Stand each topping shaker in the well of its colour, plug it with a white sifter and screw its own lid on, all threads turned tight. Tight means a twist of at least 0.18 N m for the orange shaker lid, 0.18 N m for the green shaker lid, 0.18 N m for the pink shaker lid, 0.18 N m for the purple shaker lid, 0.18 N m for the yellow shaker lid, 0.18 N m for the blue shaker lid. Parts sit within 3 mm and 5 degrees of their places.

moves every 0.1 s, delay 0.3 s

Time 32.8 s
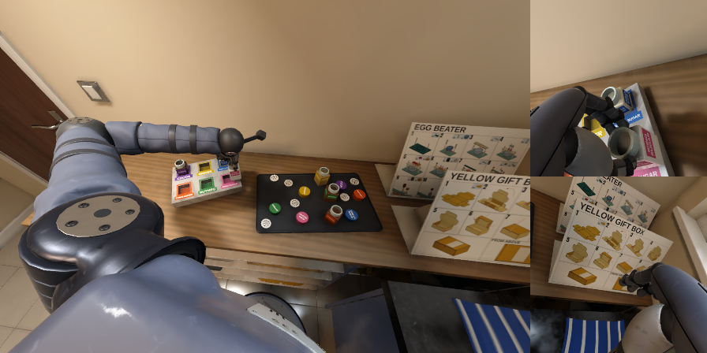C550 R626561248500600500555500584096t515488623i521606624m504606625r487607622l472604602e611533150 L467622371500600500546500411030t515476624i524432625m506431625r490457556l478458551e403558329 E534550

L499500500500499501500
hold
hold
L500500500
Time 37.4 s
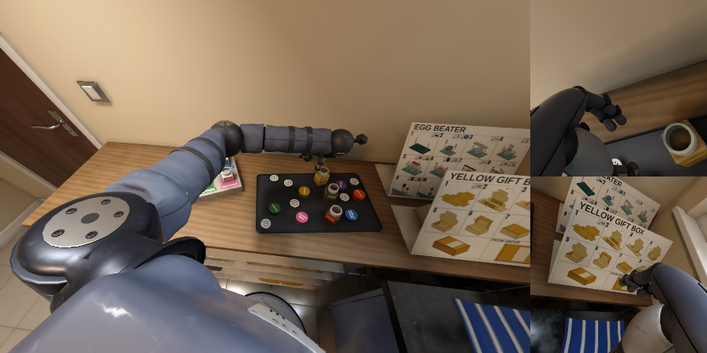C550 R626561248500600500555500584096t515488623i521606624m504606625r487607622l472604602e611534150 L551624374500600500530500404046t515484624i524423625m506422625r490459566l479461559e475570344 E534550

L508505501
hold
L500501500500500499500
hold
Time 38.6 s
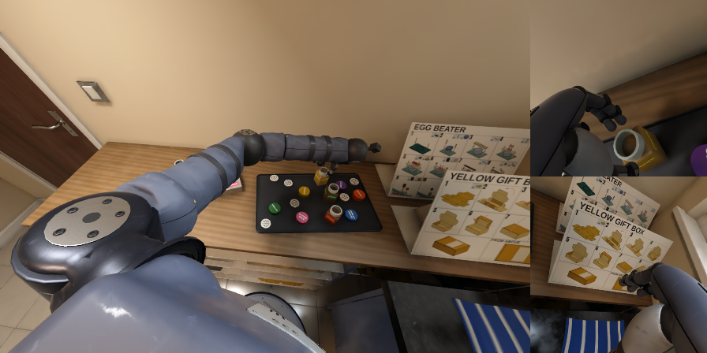C550 R626561248500600500555500584096t515488623i521606624m504606625r487607622l472604602e611533150 L562632374500600500525500403046t515484624i524423625m506422625r490459566l479461559e489572339 E534550

hold
hold
Lt500496500i500504500m500504500
Lt500495500i500505500
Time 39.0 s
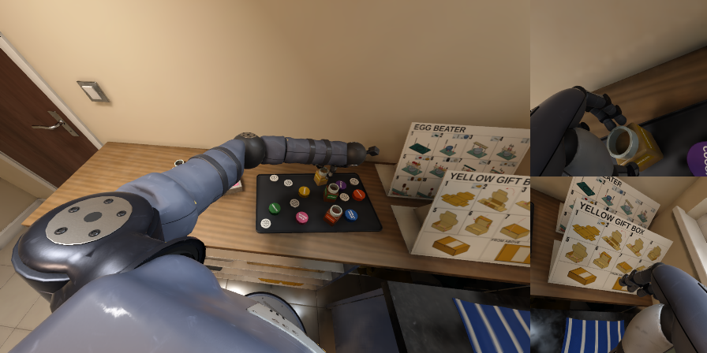C550 R626561248500600500555500584096t515488623i521606624m504606625r487607622l472604602e611533150 L562634374500600500525500403046t515484624i524423625m506422625r490459566l479461559e489574338 E534550

Li500505500m500504500
Lt500496500i500505500m500504500
Lt500496500i500505500m500504500
Li500506500m500504500
Lt500501500i500501500m500504500
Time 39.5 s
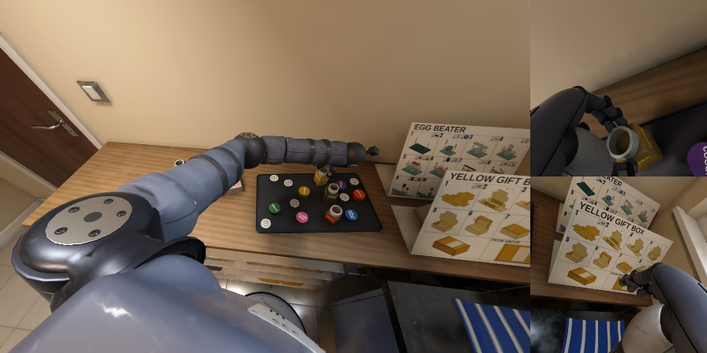C550 R626561248500600500555500584096t515488623i521606624m504606625r487607622l472604602e611533150 L562634374500600500525500403037t515480624i524428625m506427625r490459566l479461559e489574338 E534550

Lm500505500
L500500500499500500500t501494499i500504499m500501500r500500499
Lt501486498i499507499m500503499r500500497l500499498
L498500500m500504498
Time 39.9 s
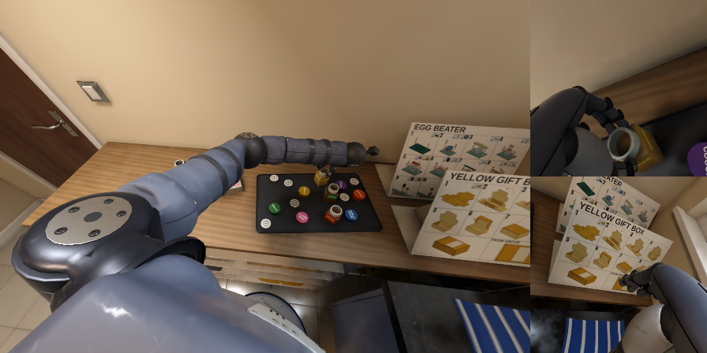C550 R626561248500600500555500584096t515488623i521606624m504606625r487607622l472604602e611533150 L562634374500600500525500403034t515480625i524431626m506431625r490459566l479461559e489574338 E534550

L492494500t501487497i499508498m500506497r500500497l501500497
L484489502501500500500t501486497i499510497m500507497r500500497l501500498
L472485504t501485497m500508498r500500497l501500498e471491514
L460484504t501484496m500507498r500500497l500500498
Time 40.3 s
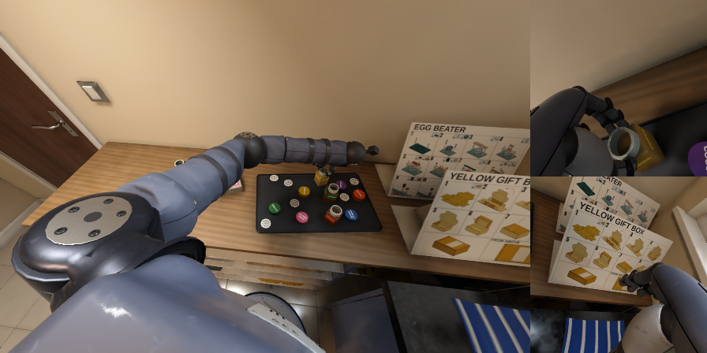C550 R626561248500600500555500584096t515488623i521606624m504606625r487607622l472604602e610533150 L562634374500600500525500403031t515478624i524431626m506431625r490459564l479460558e489574338 E534550

L450484505t502482496i499510498m500508498r500500497l500500498
L444484507t502481496l500500498
L441485507i498511497r500499497l500499498
L441486507l500499498e441488503
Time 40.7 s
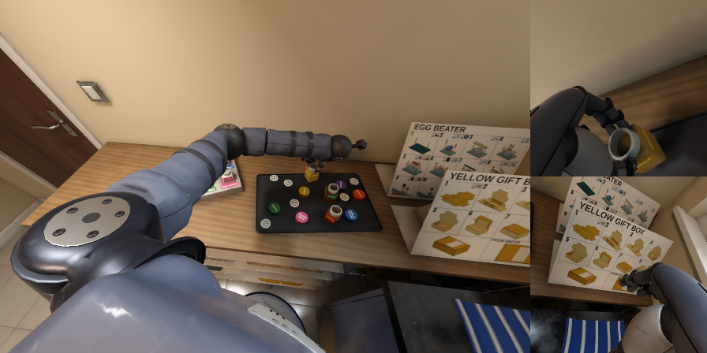C550 R626561248500600500555500584096t515488623i521606624m504606625r487607622l472604602e610533150 L548628375500600501525501403031t515478624i524432625m506432625r490460560l479461555e476571343 E534550

L441487507e442485499
L441486507r499499499l500499499e443486494
L441486506e443486489
L440486506e444486484
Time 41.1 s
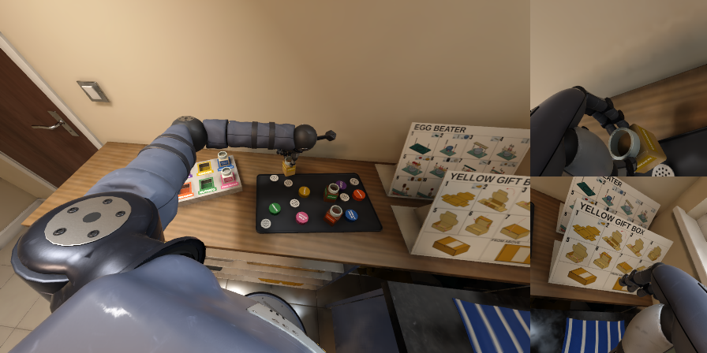C550 R626561248500600500555500584096t515488623i521606624m504606625r487607622l472604602e611533150 L522621378500600501525501403031t515478625i524432626m506432625r490459557l479460552e451568347 E534550

L441486507r500499499l500499499e446484480
L441486507e449483476
L441486507e451482472
L441486507e455481469
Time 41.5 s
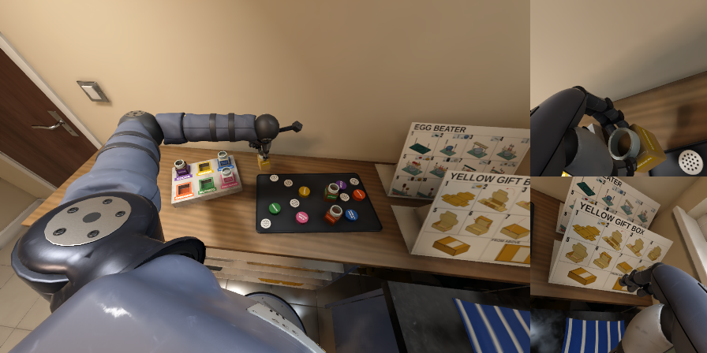C550 R626561248500600500555500584096t515488623i521606624m504606625r487607622l472604602e611533150 L495615381500600501525501403031t515478625i524432626m506432625r490458557l478459551e425562342 E534550

L441486506
L441486506499500500500
L440489507
L441494507
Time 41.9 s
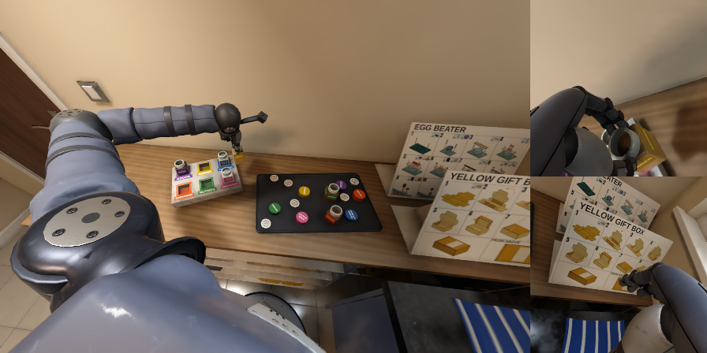C550 R626561248500600500555500584096t515488623i521606624m504606625r487607622l472604602e611534150 L469609384500600501525501403030t515478625i524432626m506432625r490458556l478458551e403554329 E534550

L447505506
L456517505
L469528504
L481533503
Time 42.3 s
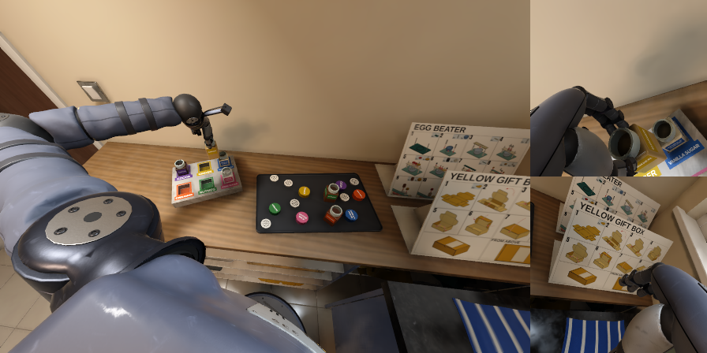C550 R626561248500600500555500584096t515488623i521606624m504606625r487607622l472604602e611533150 L443606387500600500525500403030t515478625i524432626m506432625r490458556l478458551e389546313 E534550

L491530501
L498521500
L500510500
hold
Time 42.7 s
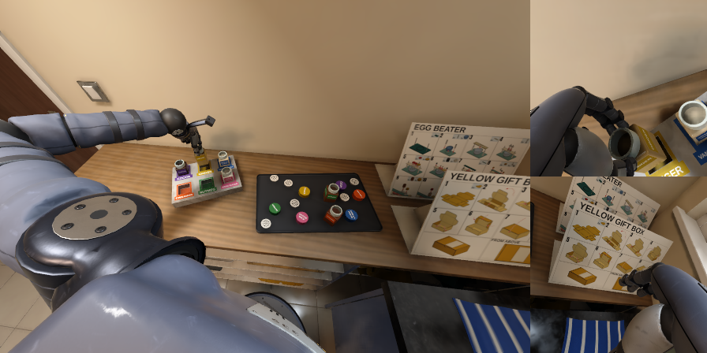C550 R626561248500600500555500584096t515488623i521606624m504606625r487607622l472604602e611533150 L431619388500600500525499403030t515478625i524432626m506432625r490458556l478458551e385544307 E534550

L500499499
hold
L500500500
L501501501501500503500
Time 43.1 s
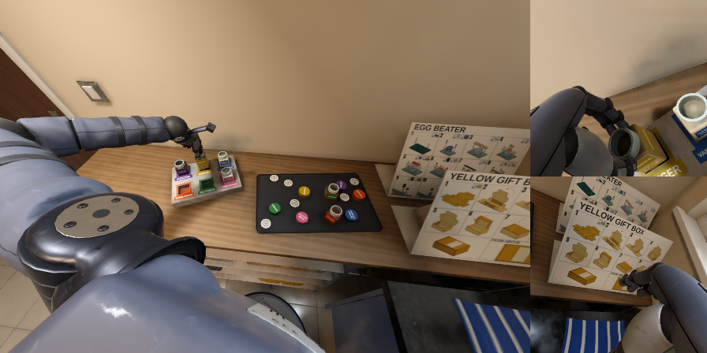C550 R626561248500600500555500584096t515488623i521606624m504606625r487607622l472604602e611533150 L431623388500600500525500403030t515478625i524432626m506432625r490458556l478458551e386544309 E534550

L501502501502499505500
L501503501
L501504500
L500504500
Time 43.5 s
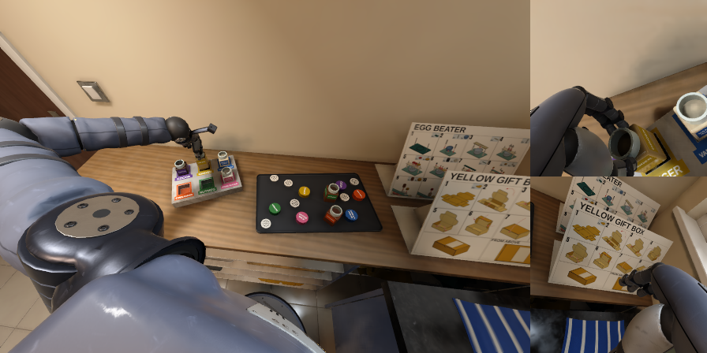C550 R626561248500600500555500584096t515488623i521606624m504606625r487607622l472604602e611533150 L431623389497600501525501403030t515478625i524432626m506432625r490458556l478458551e386545309 E534550

L500504500
L500505500
L500505499
L500505499
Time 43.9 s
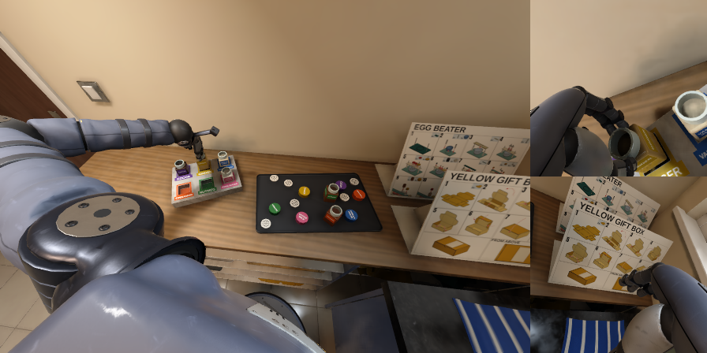C550 R626561248500600500555500584096t515488623i521606624m504606625r487607622l472604602e611533150 L431625389496600502526503403030t515478625i524432626m506432625r490458556l478458551e387546311 E534550

L500505500
L500505500
L500505500
L500505500
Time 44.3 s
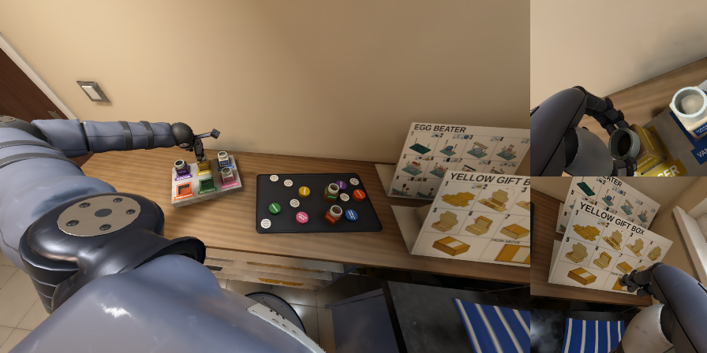C550 R626561248500600500555500584096t515488623i521606624m504606625r487607622l472604602e611533150 L431628389496600501526502403030t515478625i524432626m506432625r490458556l478458551e387546311 E534550

L500505500
L500505500
L500505499
L500503499
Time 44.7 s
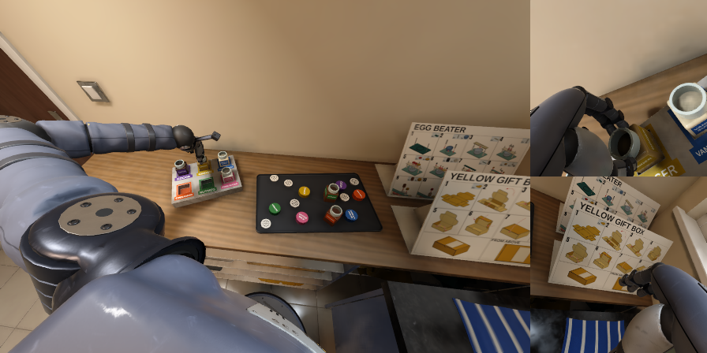C550 R626561248500600500555500584096t515488623i521606624m504606625r487607622l472604602e611533150 L431630389496600501526502403030t515478625i524432626m506432625r490458556l478458551e388547312 E534550

L500502499
hold
hold
L500501500t502486497i499507498m499505498
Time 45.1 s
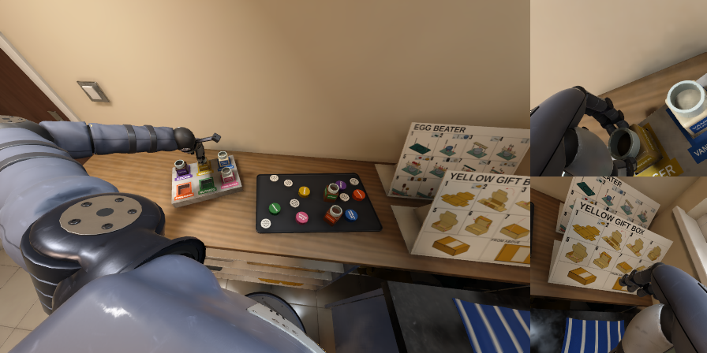C550 R626561248500600500555500584096t515488623i521606624m504606625r487607622l472604602e611533150 L431632389496600502526503403030t515478625i524432626m506432625r490458556l478458551e388547313 E534550

L500499500500500500500t501496500i500502500m500501500
Lt500501500i500499500m500499500
L500497500t500502500i500498500m501498500
L502489499t500503500i500497500m500497500
L507479497500501500500t500504500i500495500m500495500
L521473494t500505500i500492500m500493500r500502503l500501501
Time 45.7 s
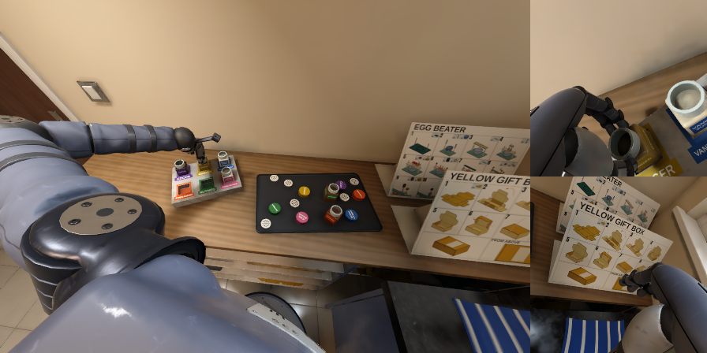C550 R626561248500600500555500584096t515488623i521606624m504606625r487607622l472604602e611533150 L431631389496600502526503403033t515479625i524431626m506431625r490458556l478458551e388547313 E534550

L536474490500502500500t500503500m500494500r500502506l501502505
L550483487500502499500r500501505l501503505
L560492485499502499500r500500503l501502505
L564499483r500500502l500500503
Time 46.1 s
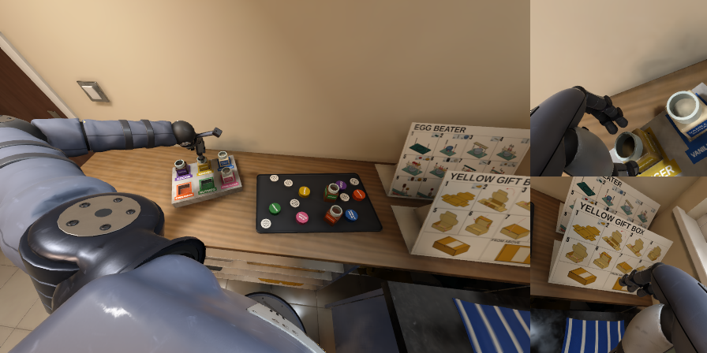C550 R626561248500600500555500584096t515488623i521606624m504606625r487607622l472604602e611533150 L435624388496600502525503403043t515483625i524425626m506426625r490458556l478458551e388546312 E534550

L564502483499502500500i500501500r500500502l500500503e533517535
L563503483500502499500r500500502e540516535
L563502483500502499500r500500502e543517533
L563504482r500500502l500500501e548518531
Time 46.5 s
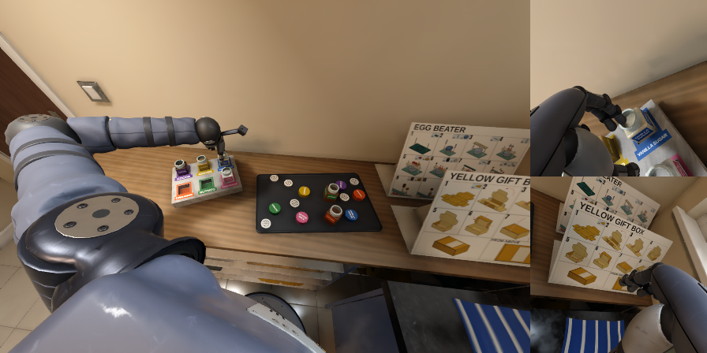C550 R626561248500600500555500584096t515488623i521606624m504606625r487607622l472604602e611533150 L460619381497600501522502403048t515485625i524422626m506422625r490459562l479461557e395552322 E534550

L564503483500502499500r500500502e553517528
L564503482499502499500
L563503482499502499500
L563503483
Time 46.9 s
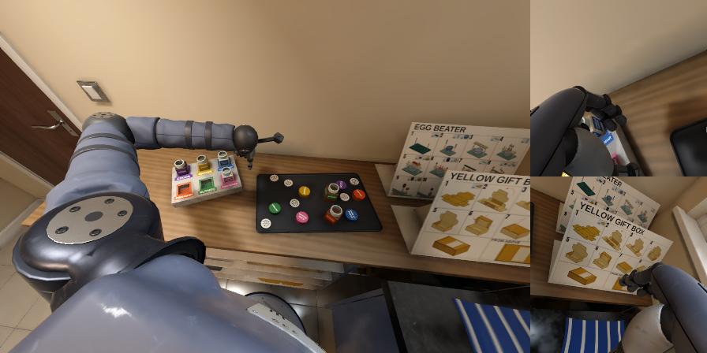C550 R626561248500600500555500584096t515488623i521606624m504606625r487607622l472604602e611533150 L488620374498600501520502402047t515485625i524422626m506422625r490459565l478461559e415560337 E534550

L563503483500502500500e562510510
L563503482500502499500e562507505
L563503482500502499500e562508499
L563503482500502499500e561506494
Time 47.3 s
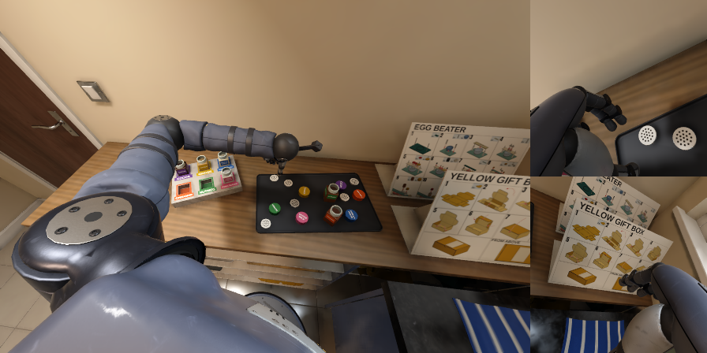C550 R626561248500600500555500584096t515488623i521606624m504606625r487607622l472604602e611533150 L516622366499600500517501401047t515485625i524422626m506422625r490459566l478461559e440567345 E534550

L561503483500502499500
L554504485500502499500
L546506487500502500500
L533508490
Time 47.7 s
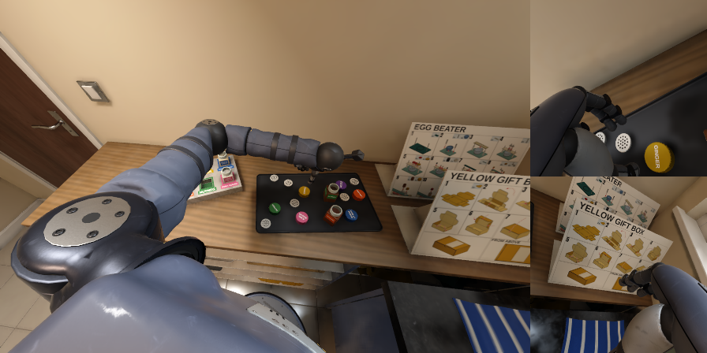C550 R626561248500600500555500584096t515488623i521606624m504606625r487607622l472604602e611533150 L544623358499600500514500401047t515485625i524422626m506422625r490459566l478461559e468570345 E534550

L520508494500501499500
L509505498
hold
hold
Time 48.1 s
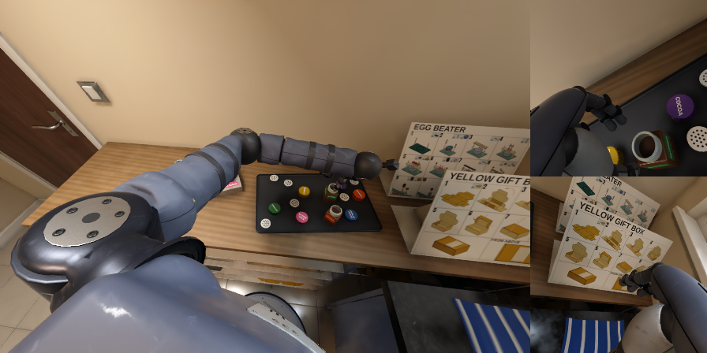C550 R626561248500600500555500584096t515488623i521606624m504606625r487607622l472604602e610533150 L565626353499600500512500401047t515485625i524422626m506422625r490459566l478461559e488572339 E534550

hold
L500505500
L500511500
L499513499e500503499
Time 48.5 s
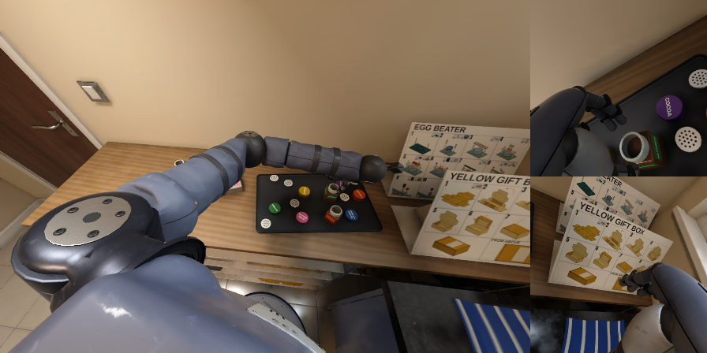C550 R626561248500600500555500584096t515488623i521606624m504606625r487607622l472604602e611533150 L567627352500600500511500401047t515485625i524422626m506422625r490459566l478461559e490573338 E534550

L499513500
L500510500
L500507499
L500503500
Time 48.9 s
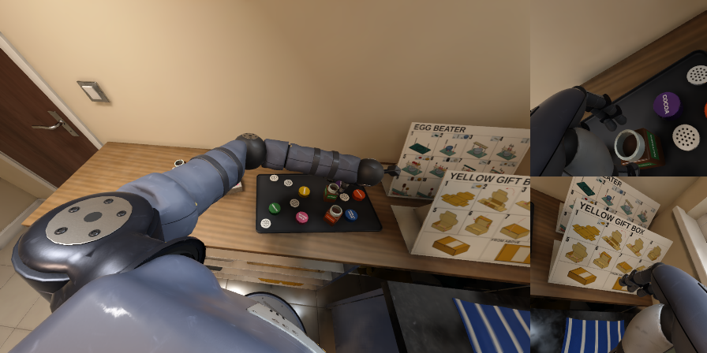C550 R626561248500600500555500584096t515488623i521606624m504606625r487607622l472604602e610533150 L567631352500600500511500401047t515485625i524422626m506422625r490459566l478461559e490574338 E534550

hold
hold
Lt500495500i500506500m500504500
Lt500494500m500505500
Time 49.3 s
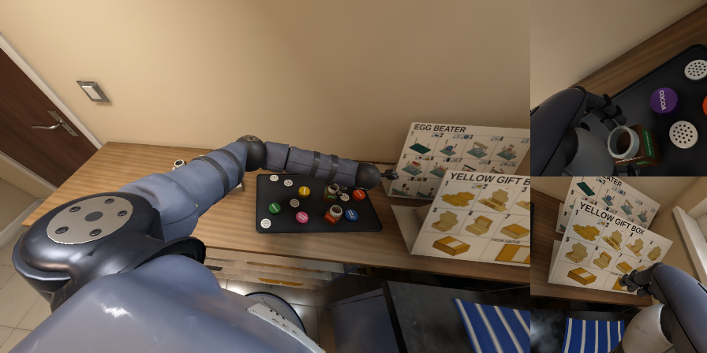C550 R626561248500600500555500584096t515488623i521606624m504606625r487607622l472604602e611533150 L567634352500600500511500401047t515485625i524422626m506422625r490459566l478461559e490576337 E534550

Li500506500m500505500
Lt500495500i500507500m500501500
Lt500495500i500507500
Lt500498500i500502500m500499500
Lt501494498i499504498m500503499
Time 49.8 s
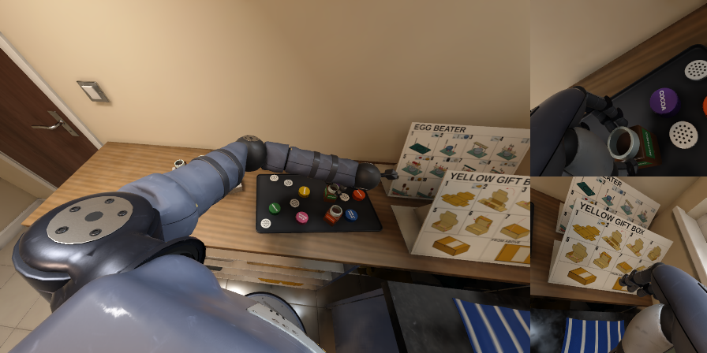C550 R626561248500600500555500584096t515488623i521606624m504606625r487607622l472604602e611533150 L567634352500600500511500401038t515480625i524428626m506426626r490459566l478461559e490576337 E534550

Lt501488497i499507498m500506498r500500497l501500498
L499499500t502484496i499509498m500508498
L494491501i499509498r500500497l501499497
L487482501500498500500t501488498i499508498m500505499r500500497
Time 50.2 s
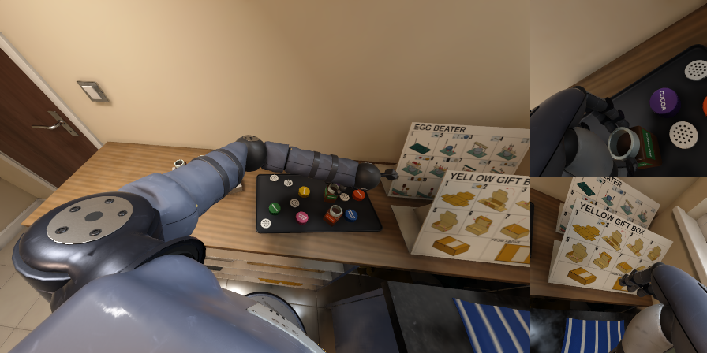C550 R626561248500600500555500584096t515488623i521606624m504606625r487607622l472604602e611533150 L567634352500600500511500401034t515478625i524431626m506426625r490459566l478461559e490576337 E534550

L473477503500496500500i498509498l501500498
L459477504500495500500r500500497l500500498e465491516
L446481506500494500500t502486497i498510498l500500498e455492516
L439483506500494500500t502484496i499511497m500505499r500500497l500500498e446493514
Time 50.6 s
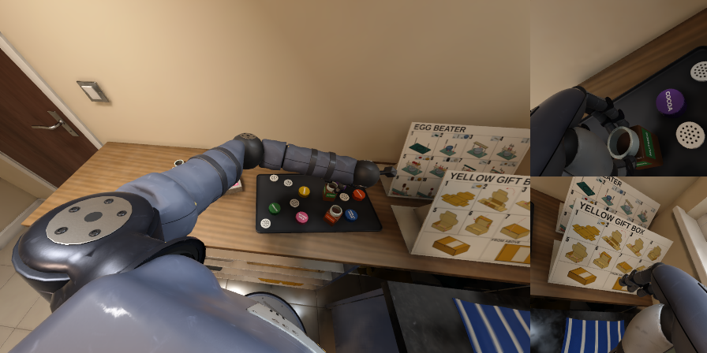C550 R626561248500600500555500584096t515488623i521606624m504606625r487607622l472604602e610533150 L564630352500600500512500401031t515476624i524431626m506430625r490459562l479460556e487574339 E534550

L435485506499495500500t502483496l500499498e442492510
L435487506499495501500r500499498l500499498e441491506
L435487506500494501500r500499498l500499498e441491501
L436487506500494500500e439490496
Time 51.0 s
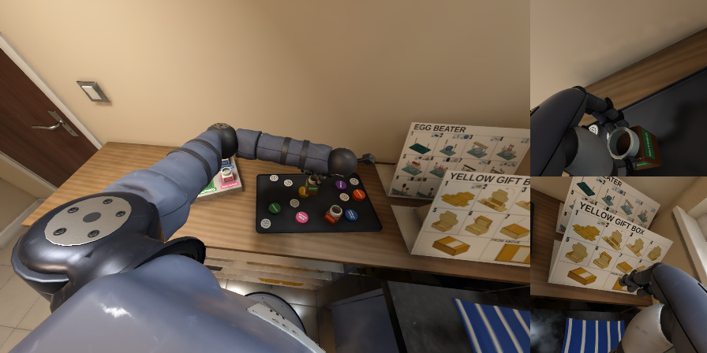C550 R626561248500600500555500584096t515488623i521606624m504606625r487607622l472604602e611533150 L543622354501600501520500402031t515476624i524431626m507430625r490460559l479460554e468571345 E534550

L436487507500494500500e438486491
L435487507500495501500r499499499l500499499e438482486
L435487506499495501500
L436487506499494500500
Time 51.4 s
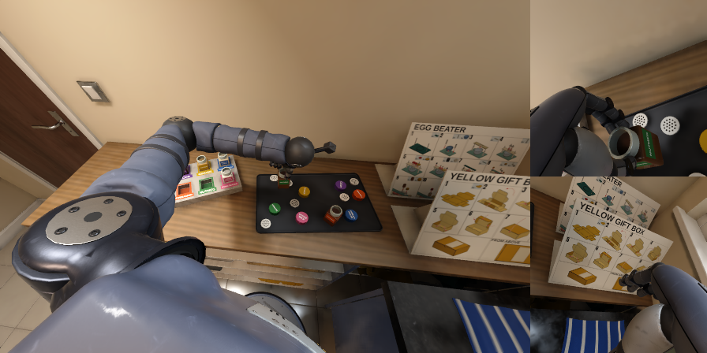C550 R626561248500600500555500584096t515488623i521606624m504606625r487607622l472604602e610533150 L514616357501600501528500404030t515476624i525432626m507430625r490459557l478459551e442567346 E534550

L436487506500494500500
L436487506500495501500
L436488506500495501500
L437491506500494501500
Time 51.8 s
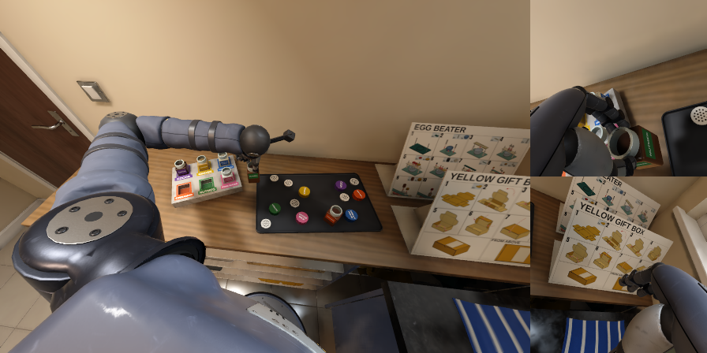C550 R626561248500600500555500584096t515488623i521606624m504606625r487607622l472604602e611533150 L486610360501600500536500407030t515476624i525432626m507430625r490458556l478458551e414559336 E534550

L440501506500494500500
L446514506500494500500
L461527504500494500500
L476535503500495500500
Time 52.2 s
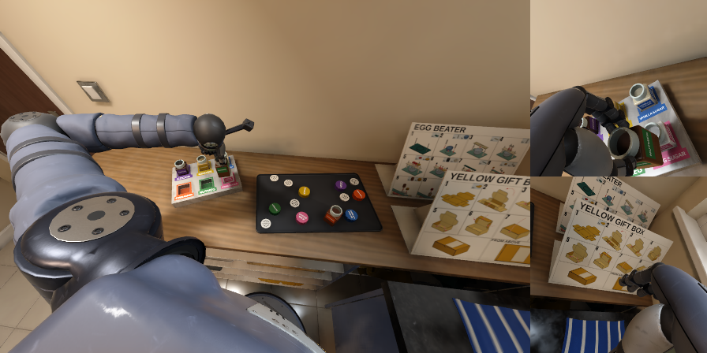C550 R626561248500600500555500584096t515488623i521606624m504606625r487607622l472604602e611533150 L458606362500600500544500410030t515476624i525432626m507430625r490458556l478458551e391548317 E534550

L489532502500496501500
L497524501500496501500t503483496i498511497m499505498r500499500
L500512500
hold
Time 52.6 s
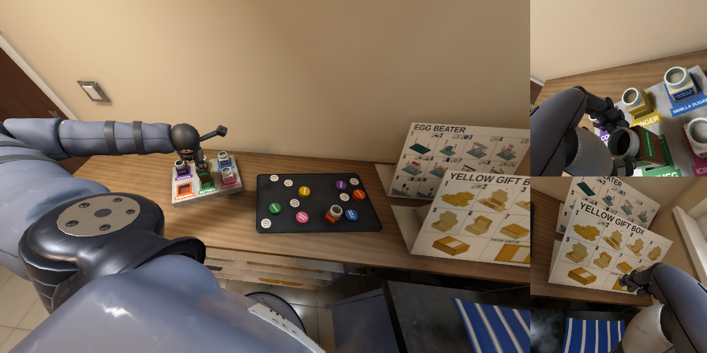C550 R626561248500600500555500584096t515488623i521606624m504606625r487607622l472604602e611533150 L440616364501600500551500414030t515476624i525432626m507430625r490458556l478458551e385542307 E534550

hold
L500499499
hold
L501502500
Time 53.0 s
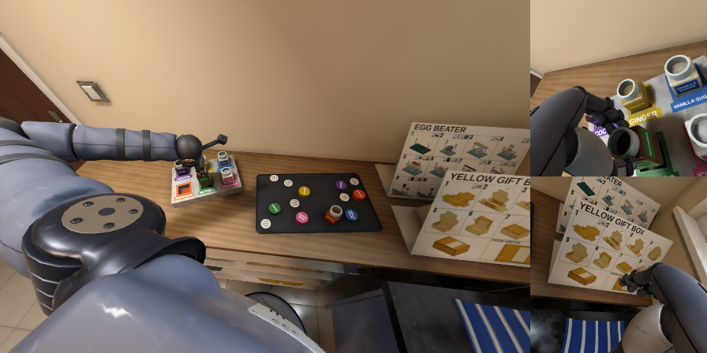C550 R626561248500600500555500584096t515488623i521606624m504606625r487607622l472604602e611533149 L439623364500600500554500416030t515476624i524432626m506431624r490457556l478458551e386544308 E534550

L501504500500500501500
L500505500500500502500
L500505500
L500506500
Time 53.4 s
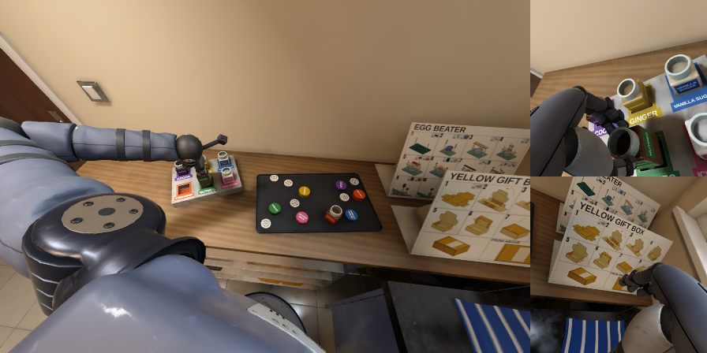C550 R626561248500600500555500584096t515488623i521606624m504606625r487607622l472604602e611533150 L439623364500600500554500416030t515476624i524432626m506431624r490457556l478458551e386544309 E534550

L500506500
L500505500
L500504500
L500505499
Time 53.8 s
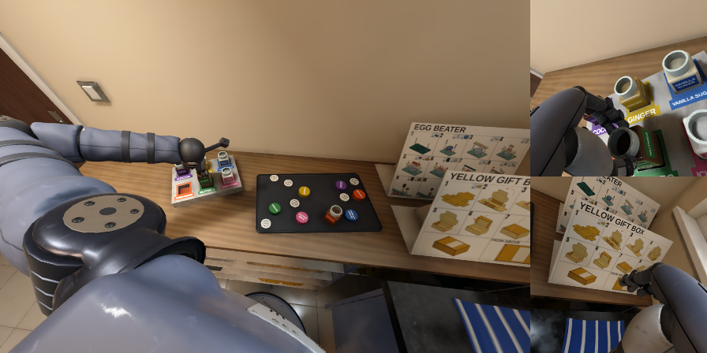C550 R626561248500600500555500584096t515488623i521606624m504606625r487607622l472604602e611533150 L439626364498600500554501416030t515476624i524432626m506431624r490457556l478458551e387545310 E534550

L500505499
L500505500
L500505500
L500505500
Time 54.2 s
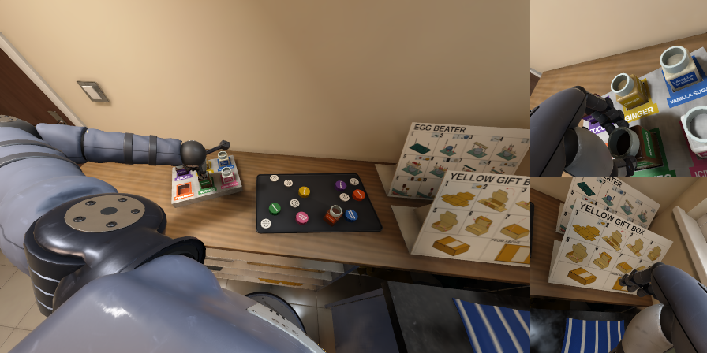C550 R626561248500600500555500584096t515488623i521606624m504606625r487607622l472604602e611533150 L439628364498600500554501416030t515476624i524432626m506431624r490457556l478458551e387546311 E534550

L500505500
L501505500
hold
L500501499
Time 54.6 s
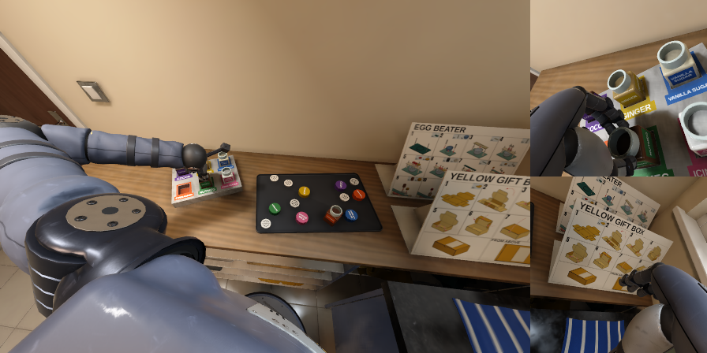C550 R626561248500600500555500584096t515488623i521606624m504606625r487607622l472604602e611533150 L439631364498600500554501416030t515476624i524432626m506431624r490457556l478458551e388547312 E534550

hold
hold
L500500500t501491499i499506499m500502500
Lt500499500i500500501m500500501
L500499500t500501500i500498500m500499500
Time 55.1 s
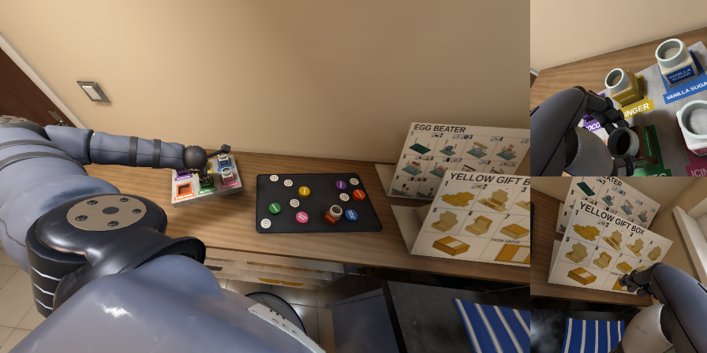C550 R626561248500600500555500584096t515488623i521606624m504606625r487607622l472604602e611533150 L439632364498600500554501416030t515476624i524432626m506431624r490457556l478458551e388547313 E534550

L500498500t500503500i500497500m500497500
L502490500500501500500t500504499i500497499m500496499
L506481498501503500500t500507500i500492500m500493500r500501502l500501501
L518475494500505500500t500505500m500495501r500503503l501503503
L530474490500506500500i499496500r500502506l500501504
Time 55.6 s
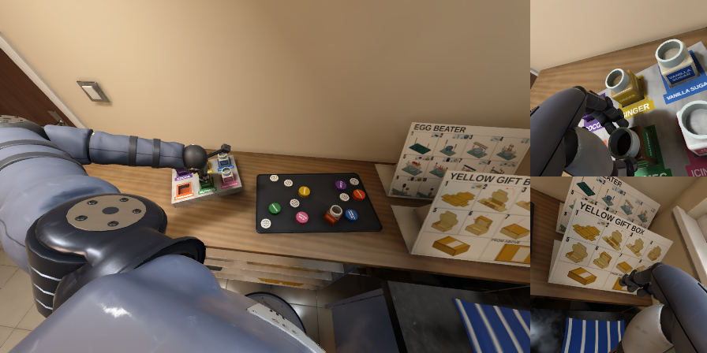C550 R626561248500600500555500584096t515488623i521606624m504606625r487607622l472604602e611533150 L439631364498600500554501416036t515479625i524429626m506428625r490457556l478458551e388547313 E534550

L544482487500506500500r500501504l500501503
L554491485500507500500l501501506
L558498484499507500500r500500502e534524538
L559501483499507499500r500500502e542522539
